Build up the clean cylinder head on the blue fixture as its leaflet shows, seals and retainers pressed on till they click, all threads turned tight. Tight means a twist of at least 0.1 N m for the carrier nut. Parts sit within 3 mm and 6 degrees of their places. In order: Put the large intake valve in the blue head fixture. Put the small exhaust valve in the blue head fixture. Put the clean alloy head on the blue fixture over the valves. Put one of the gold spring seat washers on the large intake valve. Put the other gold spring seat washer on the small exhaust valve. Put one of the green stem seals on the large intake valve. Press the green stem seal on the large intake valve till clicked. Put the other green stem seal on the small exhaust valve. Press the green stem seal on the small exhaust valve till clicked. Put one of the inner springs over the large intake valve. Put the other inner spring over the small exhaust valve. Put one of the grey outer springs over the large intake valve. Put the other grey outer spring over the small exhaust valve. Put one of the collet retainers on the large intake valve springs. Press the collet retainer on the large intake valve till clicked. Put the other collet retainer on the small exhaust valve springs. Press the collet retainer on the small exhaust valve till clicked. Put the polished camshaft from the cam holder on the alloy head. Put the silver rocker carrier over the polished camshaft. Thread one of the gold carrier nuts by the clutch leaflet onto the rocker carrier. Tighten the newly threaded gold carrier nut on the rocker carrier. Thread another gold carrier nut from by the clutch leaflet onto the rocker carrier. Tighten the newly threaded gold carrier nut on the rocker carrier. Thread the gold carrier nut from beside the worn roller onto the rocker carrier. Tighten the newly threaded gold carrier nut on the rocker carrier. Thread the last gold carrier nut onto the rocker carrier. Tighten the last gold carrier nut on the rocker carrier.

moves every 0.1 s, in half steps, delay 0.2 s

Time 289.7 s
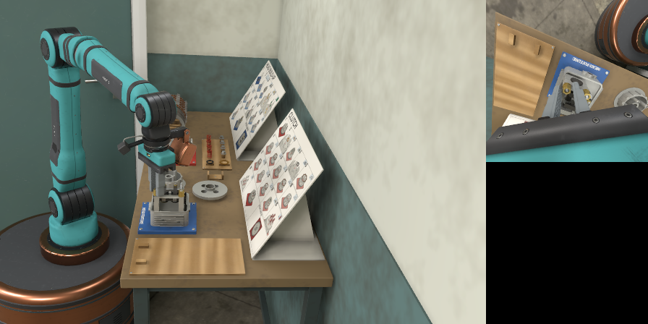C526 R452668539500600500421500561022

hold
R498498502500482500500
hold
hold
R496498501500500500478
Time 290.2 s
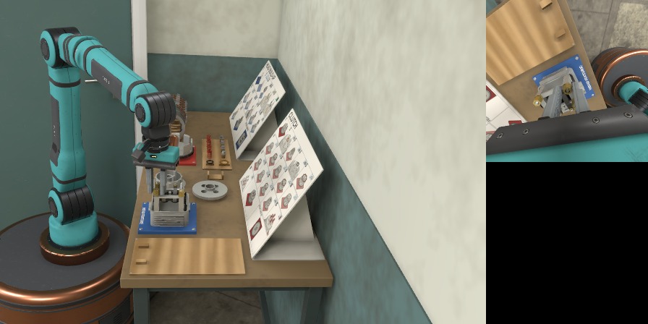C526 R452668539500600500401500513022

hold
hold
hold
R498496500500502500500
R498498500500528500500
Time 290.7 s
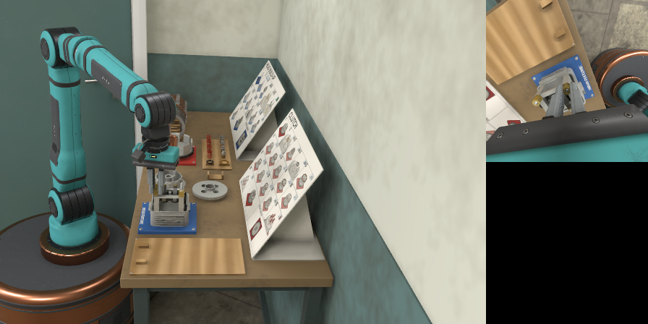C526 R452668539500600500401500513013

R498498502500572500500
R498498500500612500500
R498498501500634500500
R498498501500640500500
R498498501500642500500
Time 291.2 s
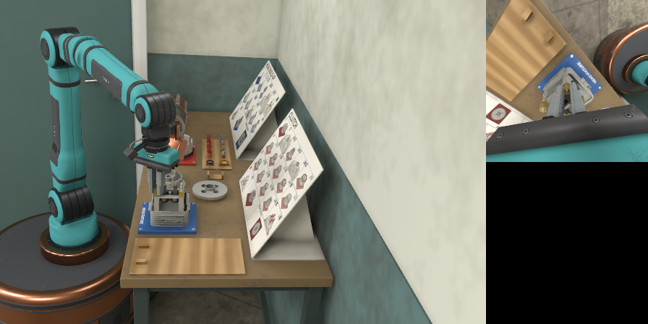C526 R452668539500600500419500559013

R499498501500642500500
R497498501500642500500
R497498501500642500500
R498498502500642500500
R498498502500642500500
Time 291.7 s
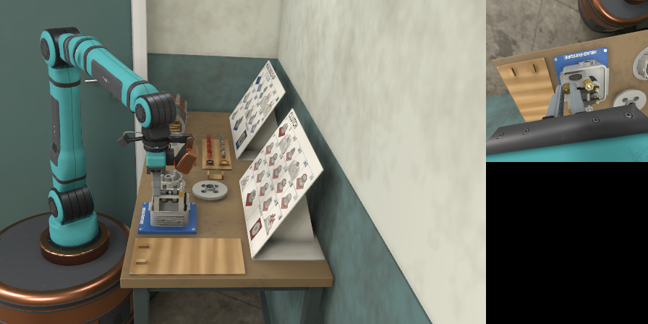C526 R452668539500600500506500600013

R497498503500642500500
R497498504500644500500
R497498502500644500500
R497498503500644500500
R498498504500642500500
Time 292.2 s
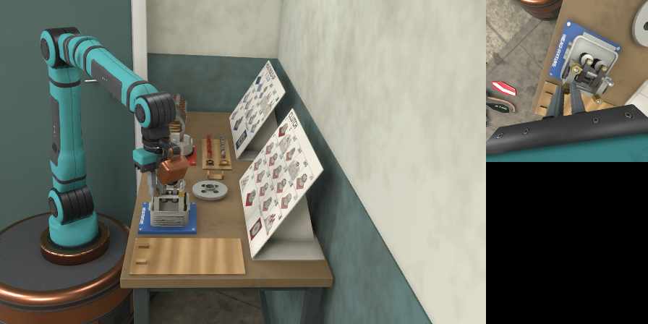C526 R452668539500600500588500548013

R499498504502642501500
R498498504502642500500
R498498504502642500500
R499498503502642499500
R499498503502642499500
